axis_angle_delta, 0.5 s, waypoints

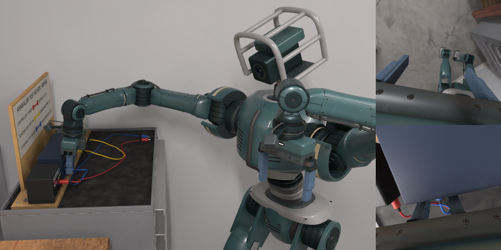R 524 -474 50, 12 -9 -99, -61 -79 0, 31. L 355 278 233, 0 0 -100, 0 -100 0, 110. Base. Camera 1070 792 696, -60 -72 -35, -76 65 -1

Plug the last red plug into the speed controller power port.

right position: -2.7 0.1 4.4; rotation: 0.00 0.00 -1.00 13.5
base: 0.0 0.0 0.0
